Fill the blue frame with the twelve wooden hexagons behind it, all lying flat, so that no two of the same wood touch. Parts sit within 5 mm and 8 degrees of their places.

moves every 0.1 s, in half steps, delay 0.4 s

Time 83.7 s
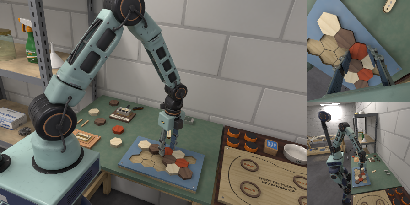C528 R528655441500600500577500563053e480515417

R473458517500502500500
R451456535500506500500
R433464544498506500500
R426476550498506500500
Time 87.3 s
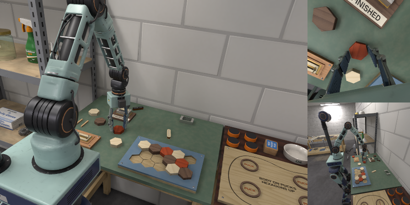C528 R469658483500600500588500547052e449515438

R512464484500506500500
R527454465500518500490
R544450447500528500500
R552458438500534500500
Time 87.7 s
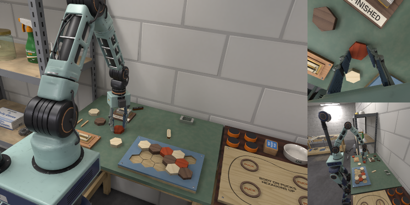C528 R470657483500600500588500547051e449515438

R554470430498536500500
R556480430498534500500
R558484430500534500500
R558490430500534500500
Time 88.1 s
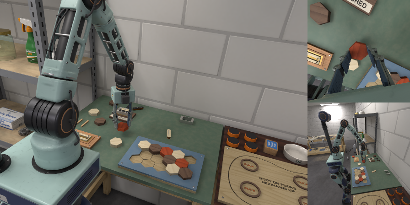C528 R475649476500600501593500536051e449509428

R558498430498534500500
R556506430498534500500
R556512430498534500500
R548520441498534498500
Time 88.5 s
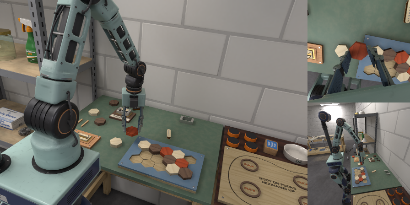C528 R488643460500600501600500509051e451505418

R535526457498532498500
R519526477500524498500
R506520490500514500500
R502510496500506500500
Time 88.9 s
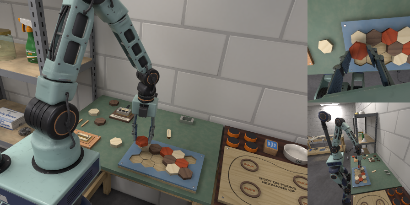C528 R501645442499600500598501480051e456504414

hold
R500500500
hold
hold
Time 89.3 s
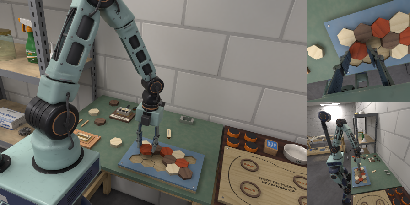C528 R505649437500600500594500465051e461506416

R500502502
R498506502
R500510500
R500510500
R500510500
R500512500
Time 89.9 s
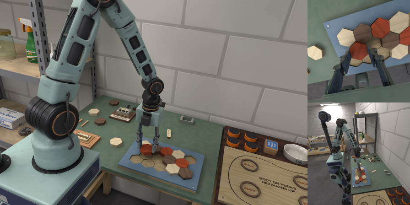C528 R505650438500600500593500464051e461507417

R500512500
R500510500
R500510500
R500510500
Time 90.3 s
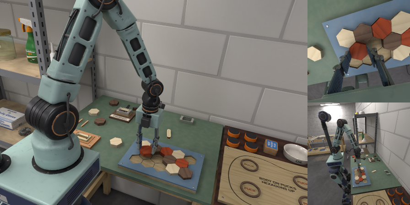C528 R505652438500600500594500465051e463508418

R500506500
hold
hold
R500500500500500500510
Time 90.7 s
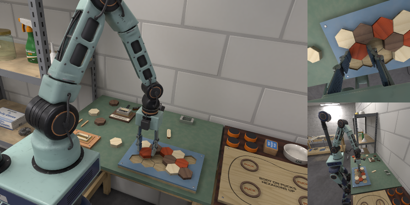C528 R505655438500600500593500464051e464509419

R500500500500500500507
hold
hold
R498496502500500500514
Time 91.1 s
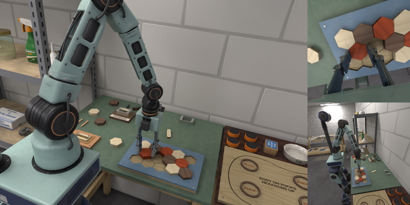C528 R505655438500600500593500465051e465509420

R494480506
R486464516
R463460535500498500500
R444468554500496500500
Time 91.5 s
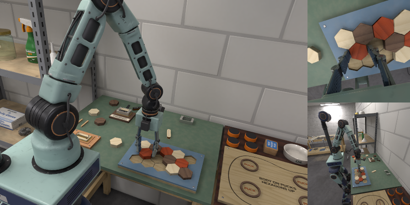C528 R505655438500600500593500464058e465509420

R436476562498494500500
R434480566500494500500
R432484566500494500500e460496511
R432486564500494502500e462500515
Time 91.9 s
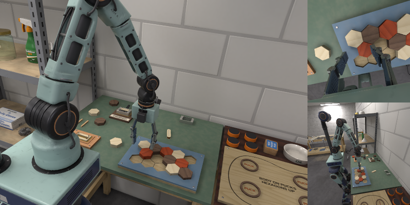C528 R501649442500600500594500465072e458506417

R432488566500496502500e468502515
R434490566500496500500
R432490566500494500500
R434490566502494502500
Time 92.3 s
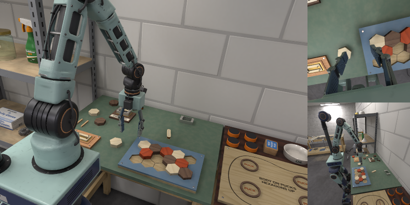C528 R484644458501600500595499470072e448504419

R432492568502494502500
R432496566
R432498566500496500500
R434502566502494500500
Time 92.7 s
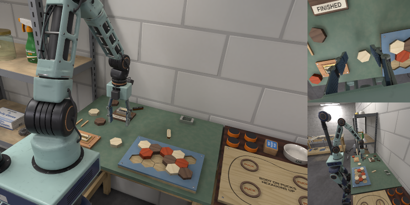C528 R470641473501600499596499473072e441505423

R434514564502494500500
R440528558500494502500
R461542539500494502500
R481548519502496500500
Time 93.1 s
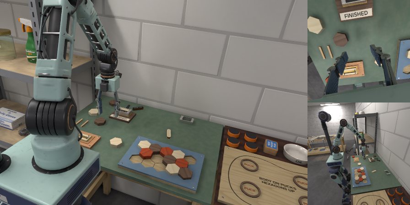C528 R455640488501600499597499477072e436508429

R494538506
R498524502502498502500
R502510500
hold
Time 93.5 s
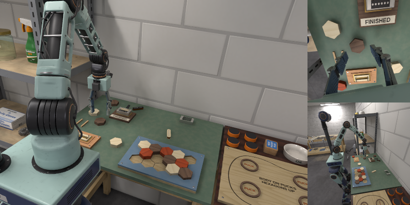C528 R444646498500600499598500481072e431514438

hold
R500500500
R500504500
R500516500
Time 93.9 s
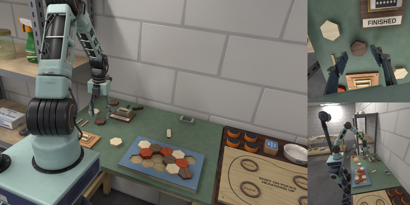C528 R444652499500600500598500482072e431517442

R498524500
R498524500
R500520498500500498491
R502514500
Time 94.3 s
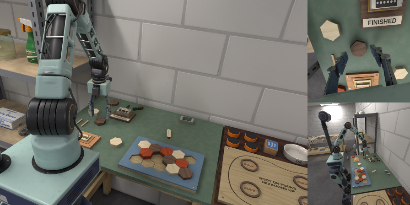C528 R443653499500600500598500482072e431517442

R500508500500500500500
hold
hold
R500500500500500500480
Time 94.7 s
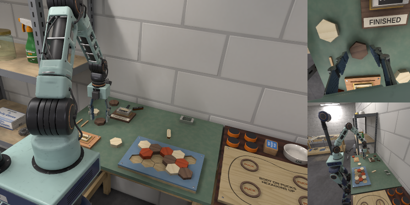C528 R443658499500600500598500482065e431519445

hold
hold
hold
R502496498
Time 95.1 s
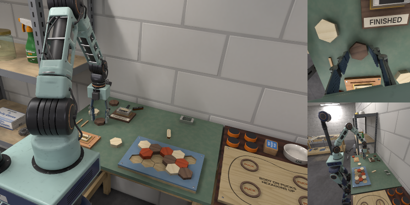C528 R443658499500600500598500482061e431520445

R506480492
R515464482500502500500
R535462459
R554472438500504500500
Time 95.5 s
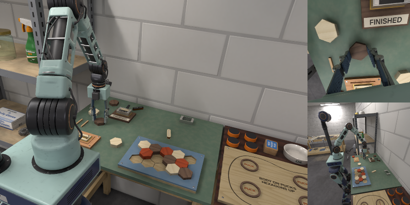C528 R443658499500600500598500482051e431520445

R562480428500506500500
R566486426498506500500
R566490426498504500500
R566492424498504500500
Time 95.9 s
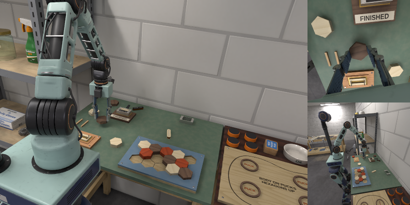C528 R449652492500600500598500481051e433515440

R566492426500506500500
R566492424500506500500
R564494426498504500500
R566494426498504498500
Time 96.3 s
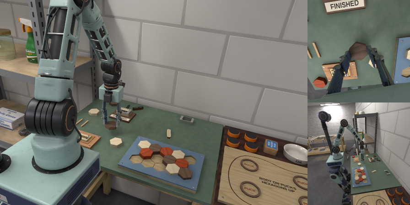C528 R463649476500600501597500477051e440509429

R568494426498506498500
R566496422498506500500
R566498424498506500500
R566498426e521498483
